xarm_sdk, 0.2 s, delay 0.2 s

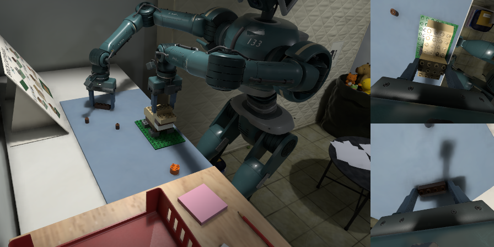R 490 -356 27, 0 0 -100, 80 -60 0, 75. L 347 -91 129, 1 -2 -100, -100 1 -1, 62. Base. Camera 795 682 659, -49 -68 -55, -85 52 11
right.set_servo_cartesian([490.1, -356.4, 27.0, -179.9, 0.3, 53.2])
right.set_gripper_position(583)
left.set_servo_cartesian([347.2, -91.5, 129.3, -179.7, -1.1, -90.4])
left.set_gripper_position(483)
base.move(0.0, 0.0, 0.0)

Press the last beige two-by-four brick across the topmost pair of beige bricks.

right.set_servo_cartesian([490.1, -356.4, 26.7, -179.9, 0.2, 53.2])
right.set_gripper_position(186)
left.set_gripper_position(602)
